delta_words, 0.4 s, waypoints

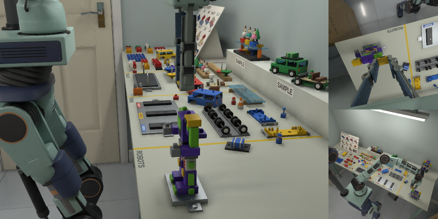R 35 147 637, -1 100 2, -15 -2 99, 29. Base. Camera 349, 0 32 95, 100 1 0

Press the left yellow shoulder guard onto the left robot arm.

R left 1 down 21 near 18 tipnear 1 cw 1 close 11 B500500500
